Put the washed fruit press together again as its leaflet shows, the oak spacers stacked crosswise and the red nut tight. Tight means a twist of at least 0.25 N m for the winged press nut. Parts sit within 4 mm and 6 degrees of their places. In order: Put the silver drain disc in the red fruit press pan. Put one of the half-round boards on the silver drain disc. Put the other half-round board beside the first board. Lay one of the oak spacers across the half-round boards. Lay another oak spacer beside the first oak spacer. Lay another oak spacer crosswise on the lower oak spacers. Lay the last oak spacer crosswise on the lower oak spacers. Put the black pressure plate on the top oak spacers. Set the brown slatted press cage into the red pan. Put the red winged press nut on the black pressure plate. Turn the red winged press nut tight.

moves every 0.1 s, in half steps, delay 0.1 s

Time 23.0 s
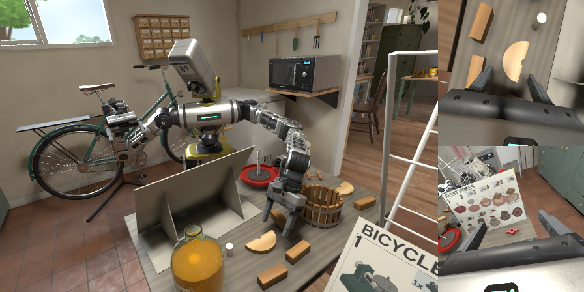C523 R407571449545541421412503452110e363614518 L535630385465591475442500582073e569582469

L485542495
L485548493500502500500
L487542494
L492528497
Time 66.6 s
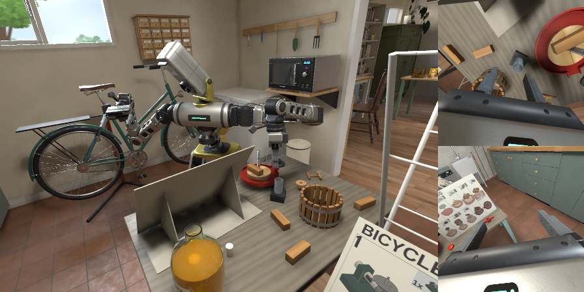C523 R375571490505541409400503496110e365614571 L548603437502598483517517597060e599572490

L514484437472444504505
L514486435474444510500
L514488435478442515505
L512490436481442518500
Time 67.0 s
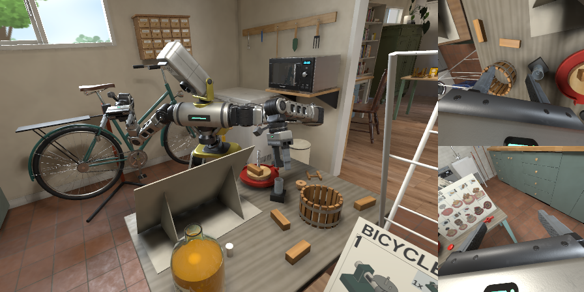C523 R375571490505541409400503496110e365614571 L551600423509594466476535590070e598571487

L510494436484442521505
L507498435490444523500e488494468
L507502435492444524505e483490468
L506506438497442525500e480492465
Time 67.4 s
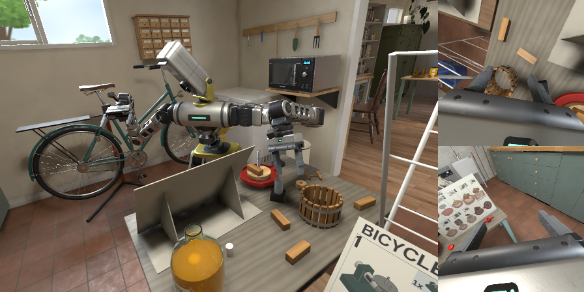C523 R375571490505541409400503496110e366614571 L553599409510592462435535568080e596571481

L503510441498442524505e477494462
L501516440500442523500e475494458
L499520442500440522506e473492457
L498526445501440519500
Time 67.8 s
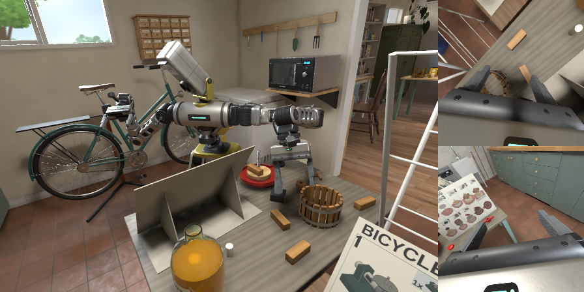C523 R375571490505541409400503496110e366614571 L554601396510593465408522533091e591569472

L497530448500440517505
L494536451498440516500
L492538452494438513505
L491546454491438510500
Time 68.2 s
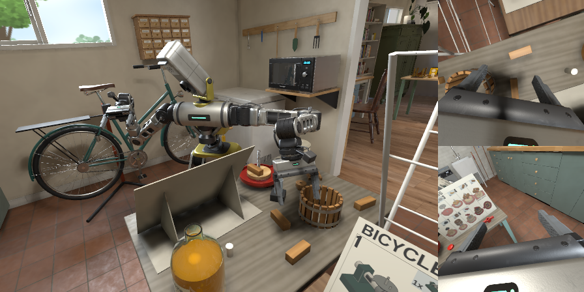C523 R375571490505541409400503496110e366614571 L553608385512595470401509489101e585569463

L489554455490440508503
L486566456489448506500
L482572458489460504500
L487564471492476501500
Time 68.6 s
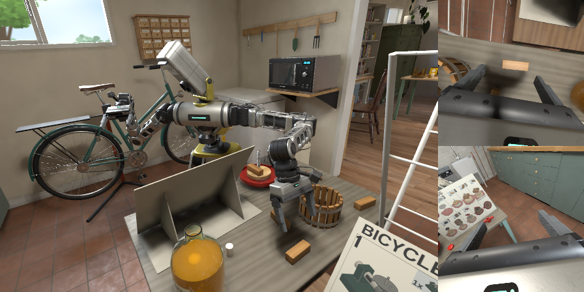C523 R375571490505541409400503496110e366614571 L550621375520593470414502450104e577572455

L494546483
L498526494498498501500
L501512497
L500504500
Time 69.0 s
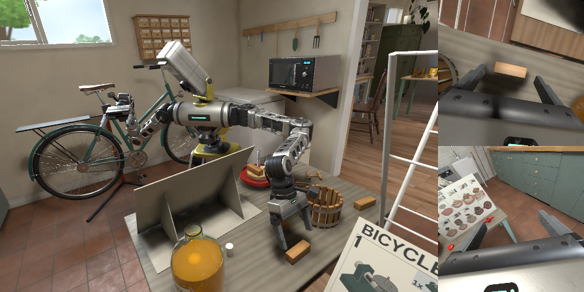C523 R375571490505541409400503496110e366614571 L549629372521593469418500443104e573575451

hold
L500500500
hold
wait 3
L501512497
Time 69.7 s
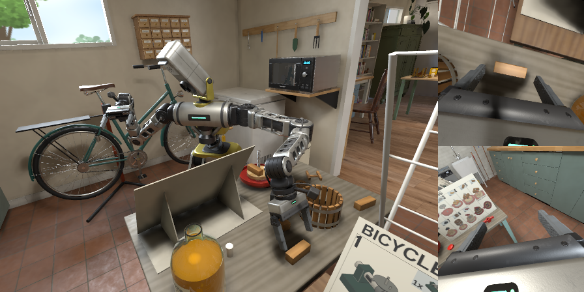C523 R375571490505541409400503496110e366614571 L549630372521593469418500443104e573575451

L502526495
L506542493
L507548491
L505542492
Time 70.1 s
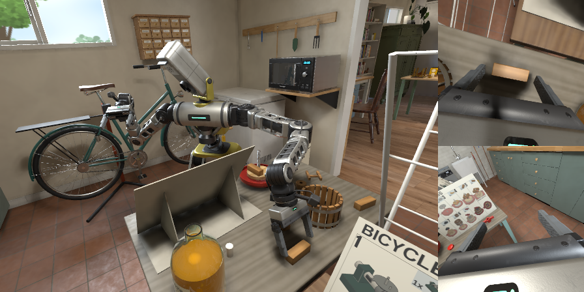C523 R375571490505541409400503496110e366614571 L550636371521593469418500443104e573577451

L504528494
L501516497
L502508499
hold
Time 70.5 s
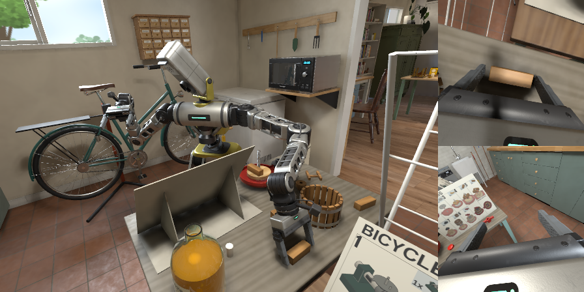C523 R375571490505541409400503496110e366614571 L550642370521593469418500443104e571580450

L500500500
L497500499500500500460
L499500498500500500460
L500500500500500500473
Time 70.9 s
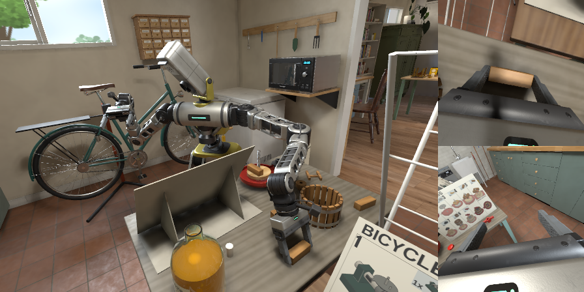C523 R375571490505541409400503496110e366614571 L550642370521593469418500443081e571580450

hold
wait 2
L500492500
L500478500500502500500
L498454505502508499500
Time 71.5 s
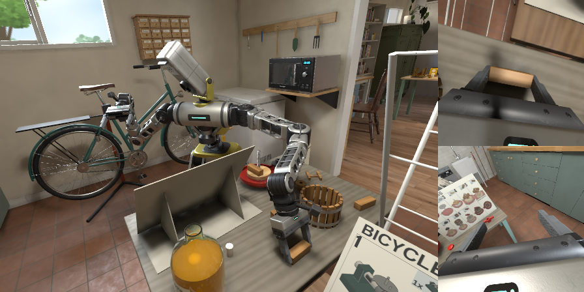C523 R375571490505541409400503496110e366614571 L550641370521593469418500443081e571580450

L497436514503516501500
L495432521503526501500
L493438526503534501500
L492442529503538501500
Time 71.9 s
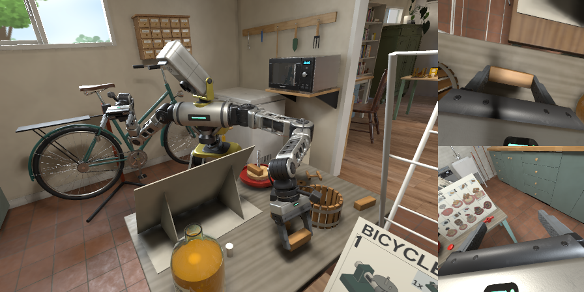C523 R375571490505541409400503496110e366614571 L550630372517593468412500453081e575576453

L492444531503538501500
L491444531501538502500e528480528
L491444531500538500500
L491444533498538501500
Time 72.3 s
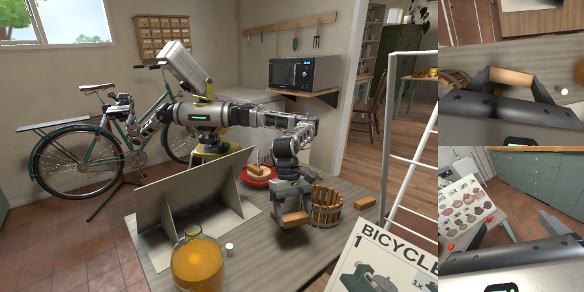C523 R375571490505541409400503496110e366614571 L548617379507594465402500480081e582572459

L491446533498536501500
L493448533498528501500
L494454528497520499500
L494468519500512500500
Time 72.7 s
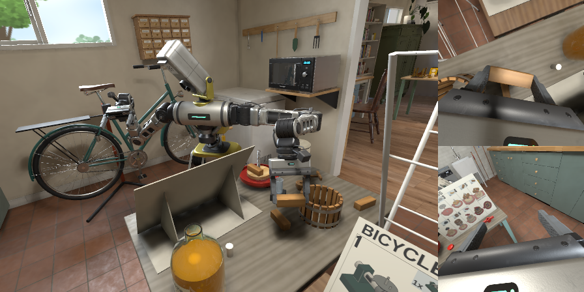C523 R375571490505541409400503496110e367614571 L546606386498593463400500505081e586570465

L497480510
hold
L501498502500500500500
hold
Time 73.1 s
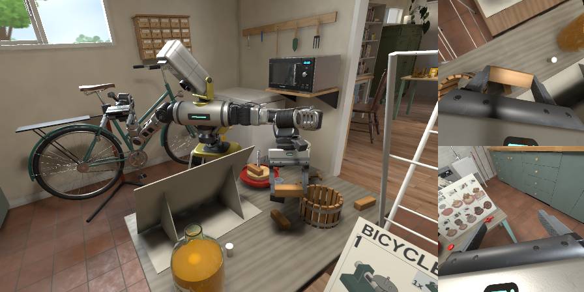C523 R375571490505541409400503496110e367614571 L545601388496593463401500510081e587569466

L500500500
hold
hold
B500500501
B500500506
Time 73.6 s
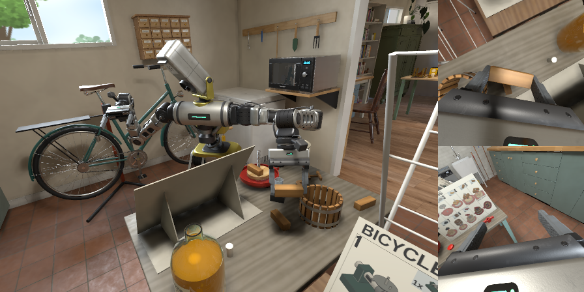C523 R375571490505541409400503496110e367614571 L545601388496593463401500510081e587569466

B500500516
B500500528
R502500499 L503500501 B500500540
B500500551
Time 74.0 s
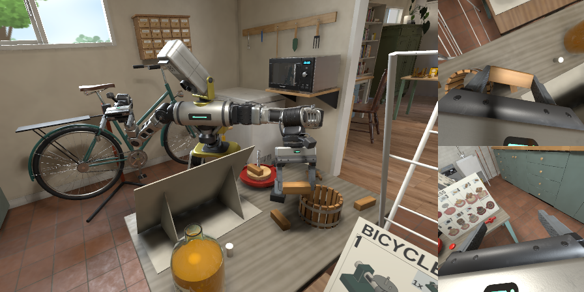C523 R378571484511541409401503490110e365614566 L554601393498593463400500505081e590569471

R501500497 L503500501 B500500559
B500500566
B500500572
L501500502 B500500577
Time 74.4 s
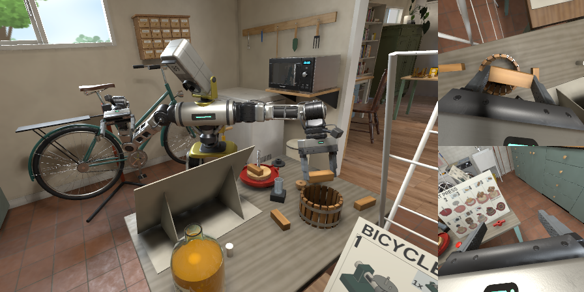C523 R389571467527541413404503472110e362614547 L580601409505593463401500486081e601569491

B500500579
B500500580
B500500578
B500500574
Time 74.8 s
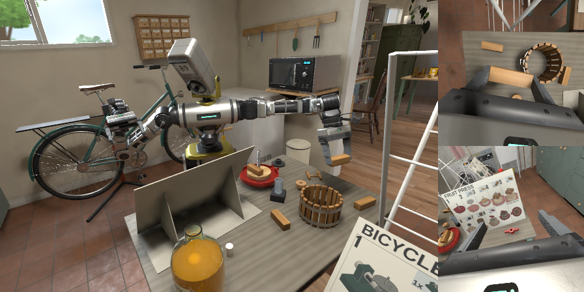C523 R409571448547541421413503450110e363614520 L607601437513593465407500464081e608569521

B500500569
B500500563
B500500554
L499500498 B500500544
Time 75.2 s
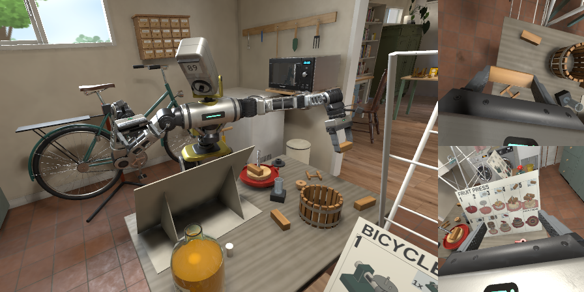C523 R428571436561541432425503434110e370614496 L625601464520593469416500446081e609569548

R498500501 B500500534
L499500498 B500500523
R498500501 L499500498 B500500510
R498500501 L499500496
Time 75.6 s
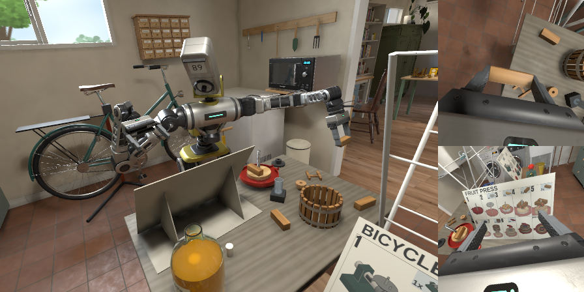C523 R438571432567541438431503428110e375614485 L631601478523593471421500439081e608569562

hold
hold
hold
L481502501500502500500
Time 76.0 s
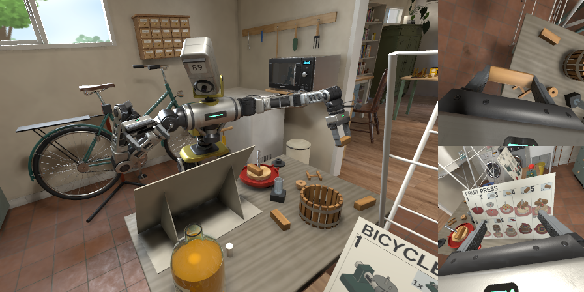C523 R437571432567541438431503428110e375614485 L631601477523593471421500439081e608569562

L460504502502506499500
L429504504506520500500
L405506504510538503500
L397506505512552504500
